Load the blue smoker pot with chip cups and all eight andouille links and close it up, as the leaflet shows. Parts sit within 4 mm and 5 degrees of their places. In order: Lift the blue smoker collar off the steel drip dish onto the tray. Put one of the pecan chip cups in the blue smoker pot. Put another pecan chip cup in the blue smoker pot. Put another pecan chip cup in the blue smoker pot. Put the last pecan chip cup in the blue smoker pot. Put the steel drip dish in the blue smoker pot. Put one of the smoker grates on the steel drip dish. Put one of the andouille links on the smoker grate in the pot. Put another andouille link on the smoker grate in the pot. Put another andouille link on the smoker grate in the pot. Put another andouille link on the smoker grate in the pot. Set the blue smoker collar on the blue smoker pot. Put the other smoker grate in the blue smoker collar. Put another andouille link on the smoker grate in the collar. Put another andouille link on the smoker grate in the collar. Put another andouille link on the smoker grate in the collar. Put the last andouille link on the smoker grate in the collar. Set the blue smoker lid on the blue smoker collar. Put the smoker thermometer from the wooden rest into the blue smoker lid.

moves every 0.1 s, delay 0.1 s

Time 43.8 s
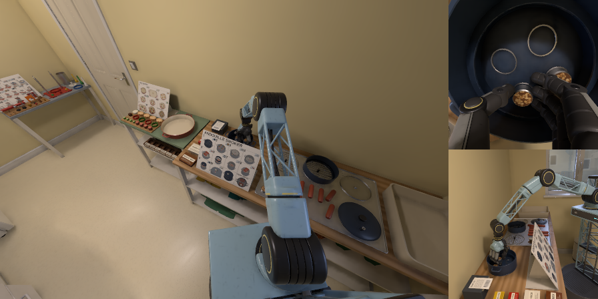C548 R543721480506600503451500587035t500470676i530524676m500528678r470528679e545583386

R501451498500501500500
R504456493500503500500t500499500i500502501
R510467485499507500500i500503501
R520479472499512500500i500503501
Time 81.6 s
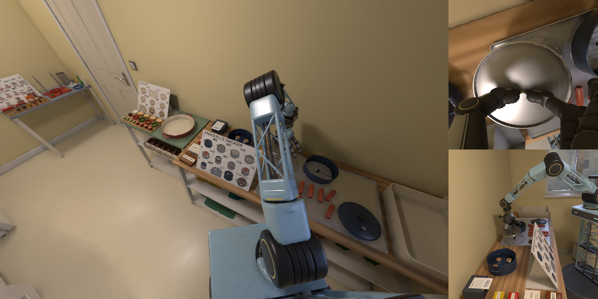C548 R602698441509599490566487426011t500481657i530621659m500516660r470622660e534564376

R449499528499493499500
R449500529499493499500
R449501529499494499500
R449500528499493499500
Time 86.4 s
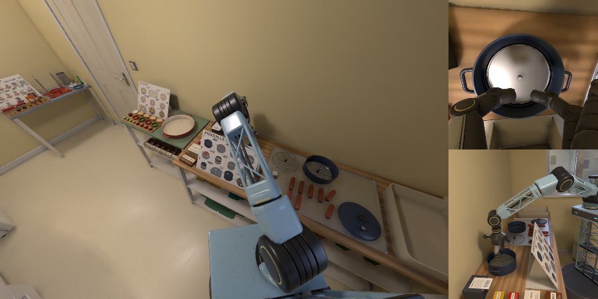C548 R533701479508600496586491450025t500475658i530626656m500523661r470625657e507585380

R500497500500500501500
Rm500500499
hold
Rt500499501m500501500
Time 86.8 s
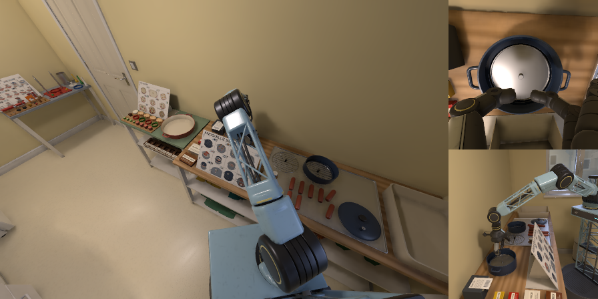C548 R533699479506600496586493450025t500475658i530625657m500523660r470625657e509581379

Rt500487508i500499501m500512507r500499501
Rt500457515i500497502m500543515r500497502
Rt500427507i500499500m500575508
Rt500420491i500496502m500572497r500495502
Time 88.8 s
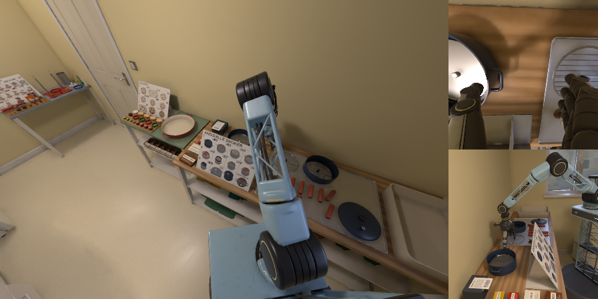C548 R574702456503600498587497451153t500407675i530591677m500588678r470589678e528564375

R551508470t500502500i500491500m500490500r500491500
R551508470500500501500t500502500i500491500m500490500r500490500
R551508471500500501500t500505500i500490500m500490500r500490500
R550508471t500508500i500490500m500489500r500490500e533498499
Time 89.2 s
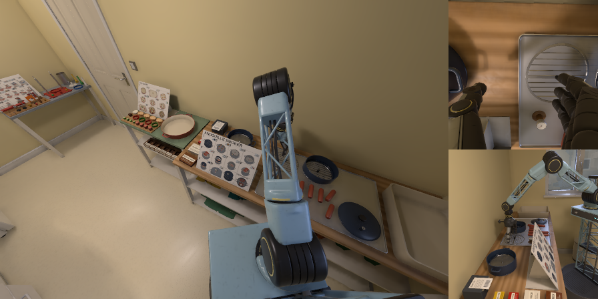C548 R597705442501600499587498450137t500413676i530575678m500573678r470574679e541560374

R549509471501500501500t500510500i500489500m500489500r500489500e532499498
R542508475t500511500i500489500m500489500r500489500e529500498
R533506481t500511500i500489500m500489500r500489500
R518503489t500510500i500489500m500489500r500489500
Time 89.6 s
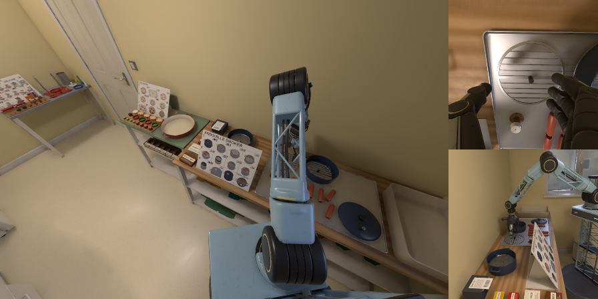C548 R616708432500600500587500450112t500425677i530562678m500560678r470561679e555559374

R506501496t500510499i500488500m500488500r500489500
Rt500511499i500488500m500488500r500489500
Rt500511500i500488500m500488500r500489500
Rt500512500i500489500m500489500r500489500
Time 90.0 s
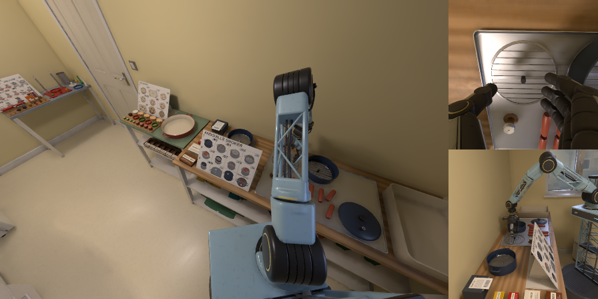C548 R619709430500600500587500450087t500436676i530548678m500546678r470548678e558559373

Rt500512500i500489500m500489500r500488500
Rt500511500i500488500m500488500r500488500
Rt500510500i500488500m500488500r500488500
Rt500511500i500488500m500489500r500488500
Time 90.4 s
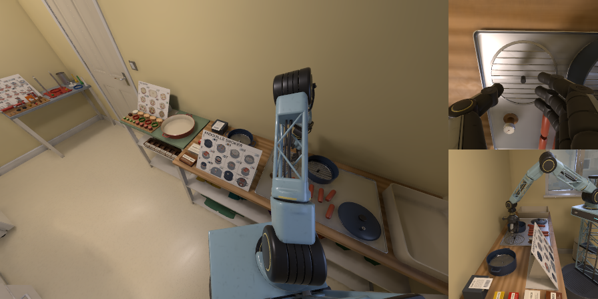C548 R619709430500600500587500450060t500449676i530535678m500532678r470534679e558559374

Rt500511500i500495500m500495500r500494500
Rt500512500i500495500m500496500r500494500
Rt500512500i500496500
Rt500513500
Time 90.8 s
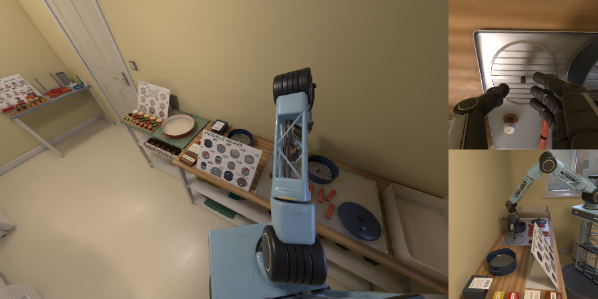C548 R619709430500600500587500450040t500461676i530526678m500524678r470525679e558559374

Rt500502499r500498499
Rt500507498i500496499m500496499r500496499
R500506500t500503500i500500499m500500499r500500499
R499518500t500504500i500501500m500501500r500501500
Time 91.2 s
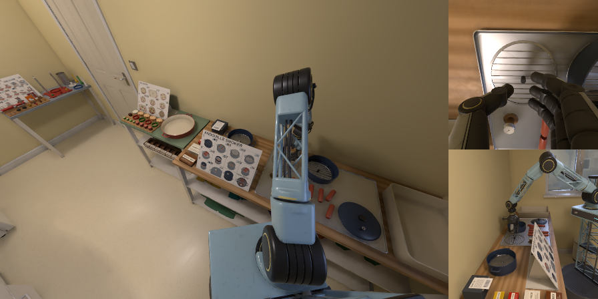C548 R619709430500600500587500450029t500470675i530522678m500522678r470522678e558559374

R499528500t500503500
R499530500t500505499i500498500m500498500r500498500
R499525499t500501500i500501500m500501500r500501500
R499518500t500501500i500499500m500499500r500499500
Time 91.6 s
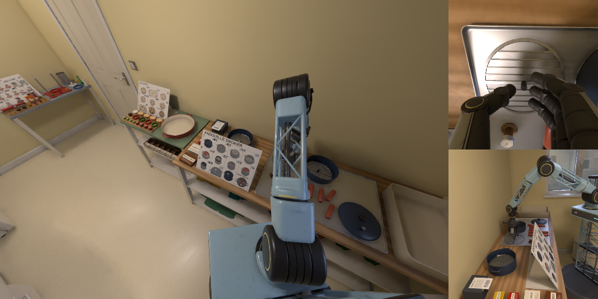C548 R618719430500600500587500450025t500474675i530522678m500522678r470522678e560565377

R501511500i500501500m500501500r500502500
Rr500501500
hold
R499499500
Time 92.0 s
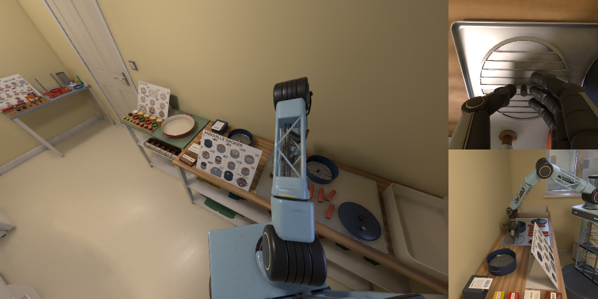C548 R618723430500600500587500450026t500474675i530523678m500523678r470523678e561568378

hold
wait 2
Rt500502500i500497500m500497500r500497500
Rt500504500i500496500m500495500r500496500
Ri500496500r500496500
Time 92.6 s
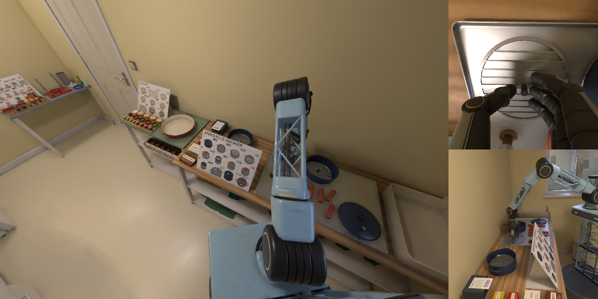C548 R618723430500600500587500450025t500474675i530523678m500523678r470523678e561568378

Rt500504500i500496500m500495500r500496500
Rt500503501i500496500m500495500r500496500
Rt500503501i500496500m500500499r500496500
Rt500504500i500495500m500501500r500496500
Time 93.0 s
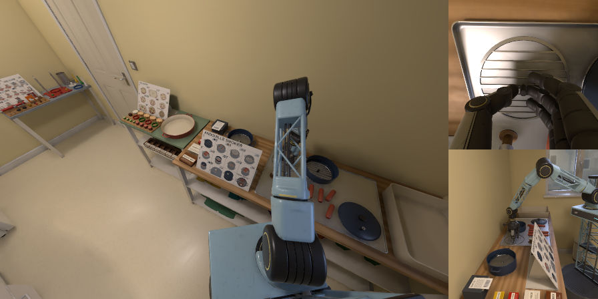C548 R618723430500600500587500450015t500479676i530517678m500517678r470517678e561568378

Rt500505500i500495500m500502500r500496500
Rt500505500i500495500r500496500
Rt500499500i500495500r500495500
Ri500495500r500495500
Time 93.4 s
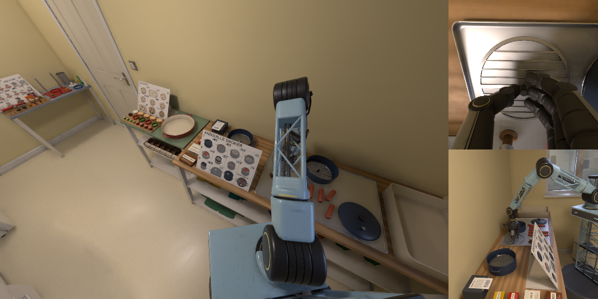C548 R618723430500600500587500450013t500483676i530512678m500519678r470513678e561568378

Rt500498500i500496500r500495500
Rt500503499i500500499m500499500r500500499
Rt500509498i500499499m500496499r500499499
Rt500513495i500497498m500494498r500497498
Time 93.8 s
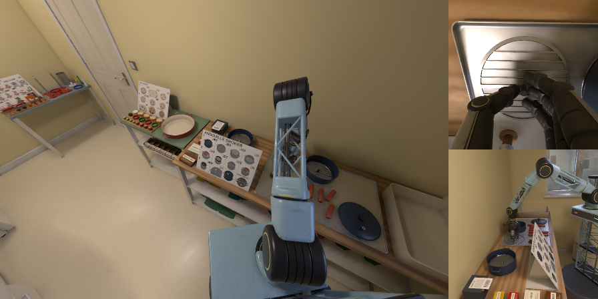C548 R618723430500600500587500450013t500482676i530508677m500518678r470509677e561568378

Rt500512495i500495498m500493498r500496498
Rm500492498r500496499
Rm500491497
Rt500509497
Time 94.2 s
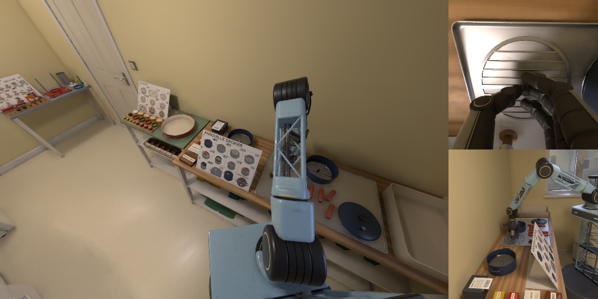C548 R618723430500600500587500450010t500487675i530504675m500519678r470505676e561568378

Rm500490497
R500493500
R500482500
R500469500i500499500m500488496r500499499
R499459500
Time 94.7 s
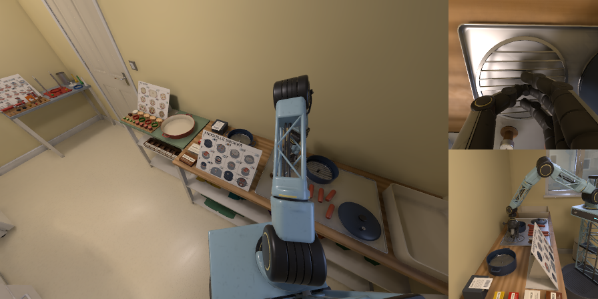C548 R618719430500600500587500450009t500488675i530503675m500520679r470504676e560566377

R493457505
R482462511
R470472519
R459480526500501500500
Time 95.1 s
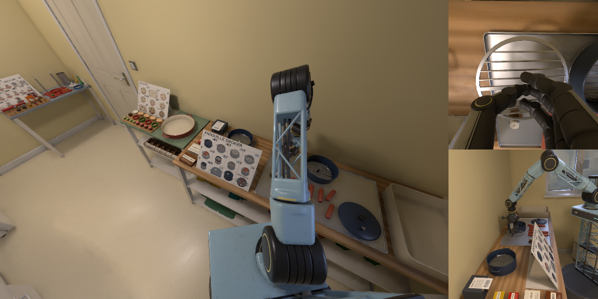C548 R614703433500600500587500450009t500488675i530503675m500520679r470503675e555556372

R453487530
R450492531
R450495531
R450496532500501500500
